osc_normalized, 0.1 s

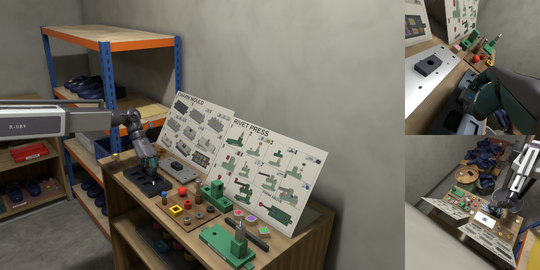R 680 -24 55, 0 0 -100, 12 -99 0, 27, tips 15 26 122, 23 68 123, 6 68 123, -8 29 64, -17 31 57. Base. Camera 249 -1068 704, 50 76 -40, 84 -55 1

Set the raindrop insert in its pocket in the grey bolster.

[0.003, 0.003, -0.013, 0.000, 0.000, 0.000, 0.75, 0.000, 0.000, 0.000, 0.000, 0.000, 0.000, 0.000, 0.000, 0.000, 0.000, 0.000, 0.000, 0.000, 0.000, 0.000, 0.000, 0.000, 0.000]
